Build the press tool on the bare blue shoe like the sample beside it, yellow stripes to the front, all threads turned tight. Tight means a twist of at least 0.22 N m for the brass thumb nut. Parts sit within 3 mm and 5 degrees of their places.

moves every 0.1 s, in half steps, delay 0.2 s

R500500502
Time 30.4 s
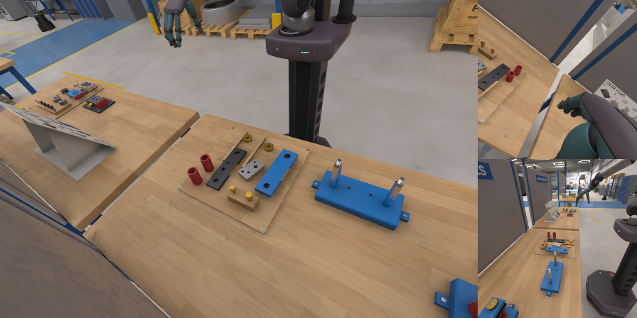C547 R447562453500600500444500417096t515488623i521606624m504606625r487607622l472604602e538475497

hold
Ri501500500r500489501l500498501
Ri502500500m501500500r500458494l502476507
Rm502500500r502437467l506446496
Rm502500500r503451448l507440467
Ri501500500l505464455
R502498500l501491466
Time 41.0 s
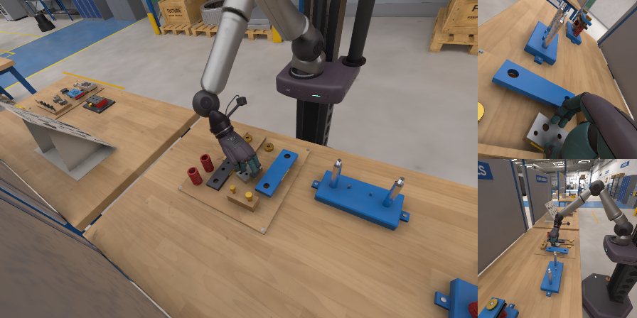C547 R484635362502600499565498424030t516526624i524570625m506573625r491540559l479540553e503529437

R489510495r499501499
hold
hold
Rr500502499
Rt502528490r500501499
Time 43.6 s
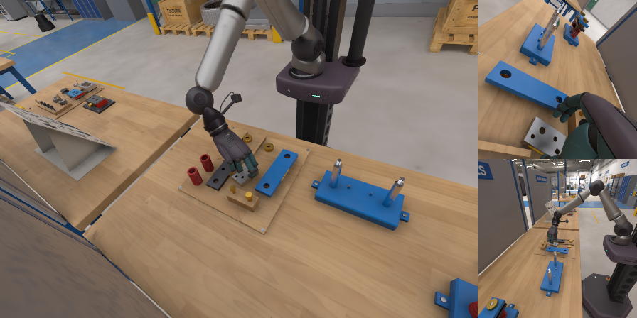C547 R482632360501600499566499425059t515510624i524584625m506584625r490540566l479539560e503529437

R502526500
R502514502
hold
hold
hold
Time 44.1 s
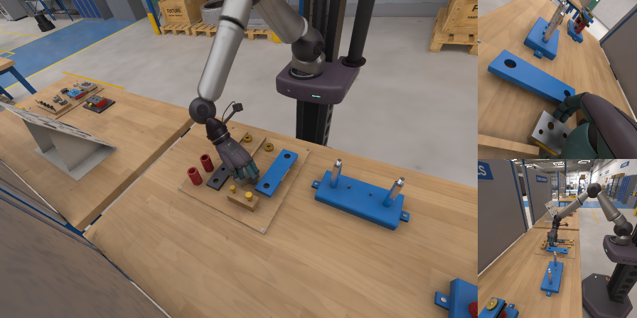C547 R482639360501600499566499425059t515510624i524584625m506584625r490540566l479539560e501532434

hold
Rt500505500i500495500m500495500
hold
Rt500505500i500495500m500495500
Rt500504500i500495500m500495500
Rt500504500i500495500m500495500
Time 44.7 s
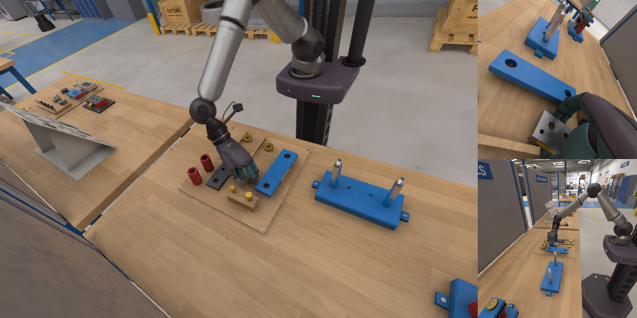C547 R482639360501600499566499425050t515514624i524579625m506579625r490540566l479539560e500532434

Rt499504500i500498500m500499500
Rt499504500i500501500m500501500
Rt500511498i499494499m500494498r500500499l500500499
Rt502524494i499486497m500486496r500500497l500500497
Rt503533489i498480495m499481494
R500494502i498481496r500500497l501501497
R500486502t503533489i498480496m499481494r500500497
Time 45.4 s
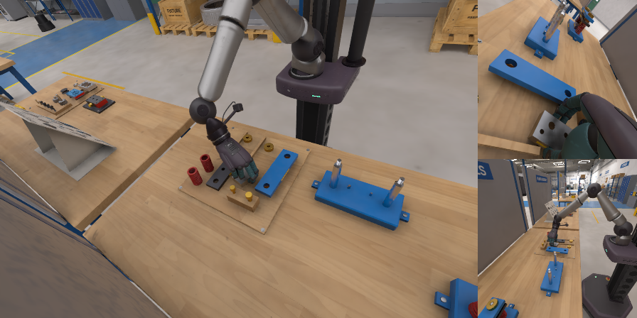C547 R482639360501600499566499425041t515520624i524576625m506576625r490540565l479539558e500532434

R506468499498504500500r500500497l501501498
R517442494498508500500t503534489r500500497l500500498
R538422486498518500500
R563408477500528500500t503535488i498482495m500483494r500501497l500500498
R582408472500538500500
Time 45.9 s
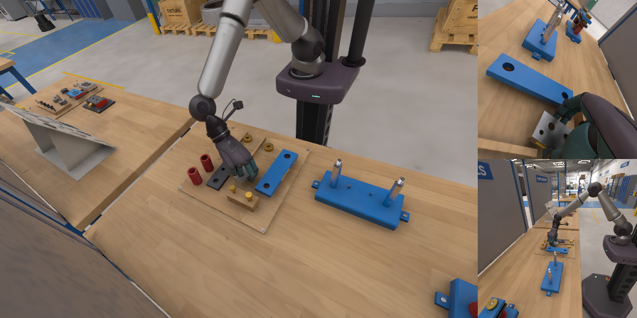C547 R483635360501600499565498424040t515519624i523574625m506574625r490540560l479540554e502530436

R593412467500544500500
R595420467500546500500m500483495r499501499l500501499
R595426467500546500500
R593430467500546500500
R593432467500544500500r500501499l500501499
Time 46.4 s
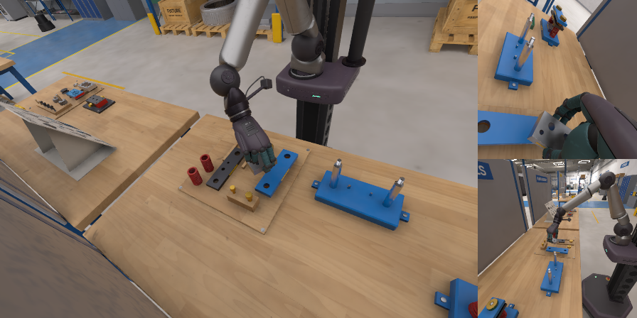C547 R499617354501600499543498410040t515520624i523574625m506574625r490541557l479541552e520517442

R595432465498546500500
R595434467498546500500
R595436467498546500500
R593438467500546500500
R591444467500546500500
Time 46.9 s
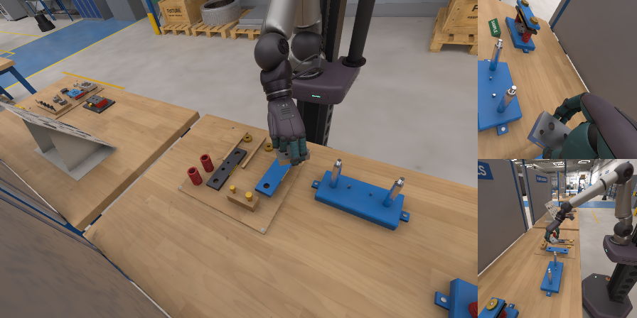C547 R519604346500600498510498401040t515520624i523574625m506575625r490543556l478542551e539511448

R591450467500544500500
R590462469500544500500
R591474467498544500500e565508478
R588494468498544500500e570514468
R586516470498542500500
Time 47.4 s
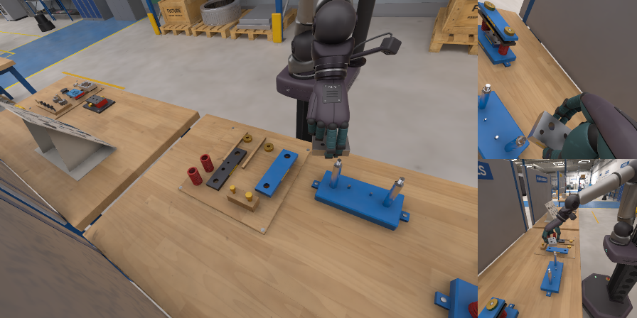C547 R539593339500600499477499403040t515520624i523574625m506575625r490543556l478542551e553510449

R574546475500536500500
R557574481500528500500
R536592488500518500500
R519598496500510500500
R508596501
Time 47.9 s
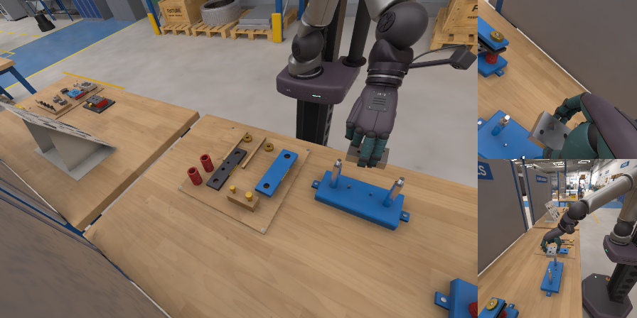C547 R556599332499600499450498413040t515520624i523574625m506575625r490543556l478542551e567514440

R502592504
R500586504
R500576504
R500556504
R500530504
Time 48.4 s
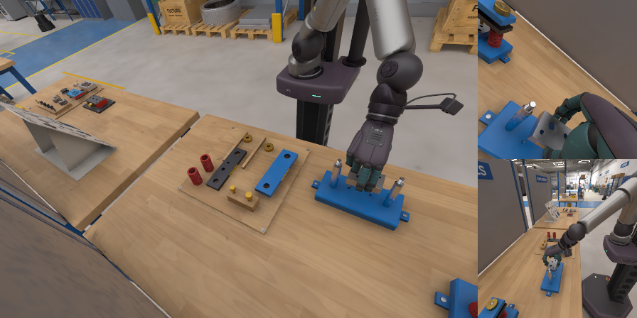C547 R559620331499600499447499415040t515520624i523574625m506575625r490543556l478542551e575521431

hold
hold
hold
R500500502500500502500
R500506502
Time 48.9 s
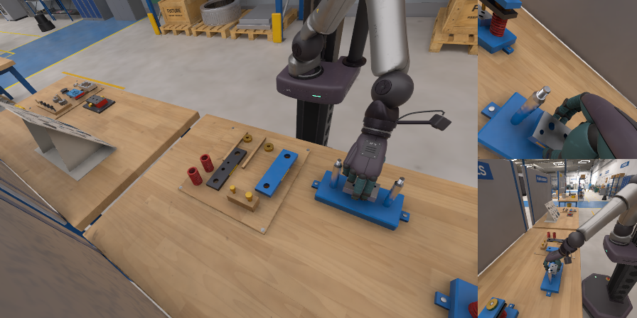C547 R558628331499600499447499415040t515520624i523574625m506575625r490543556l478542551e578524428

R500514502
R500518502500500502500
R500520504
R500518504
R500512502
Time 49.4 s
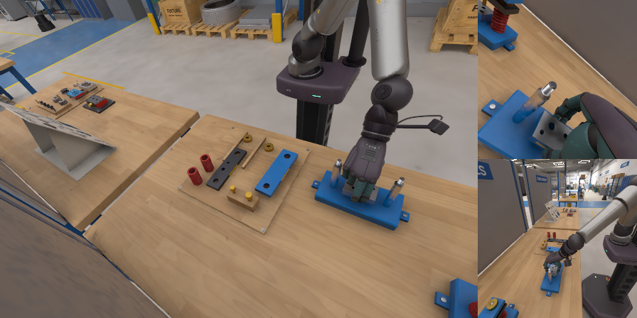C547 R558631331498600499447498415040t515520624i523574625m506574625r490543556l478542551e580525426

R500502502
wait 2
R500500504t501518496i500491498m499491497
Rt500499500i500499500m500499500
Rt500498500i500502500m500502500
Rt500496500i499504500m500504500
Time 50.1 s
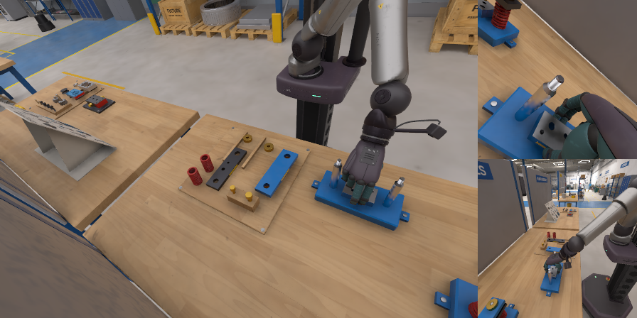C547 R559634331497600499447498415040t515519624i523575625m506575625r490543556l478542551e581527425

Rt500490500i500510500m500510500r500499502l500499501
Rt500492500i500508500m500508500r500497503l501498505
R500498502t500496500i501503500m500503500r500498506l500499503
Ri500499500r500499504l501499505
R500486502t500501500l501499504
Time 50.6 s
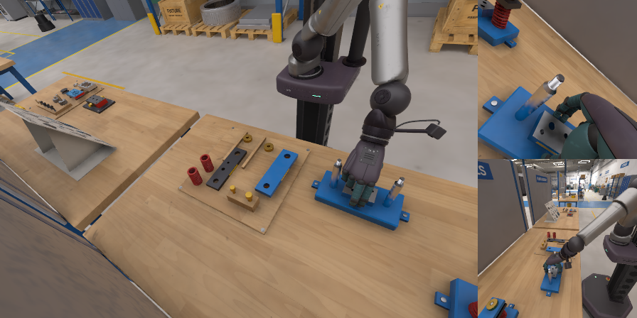C547 R559634331497600499447498415059t515510624i523584625m506584626r490541558l478541553e581527425

R500464502t500501500i500499500r500500502
R500434502t500501500r500500502l500500502
R500406502r500500502
R487390508500498500500r500500502l500500501
R468382516500494500500r500500502
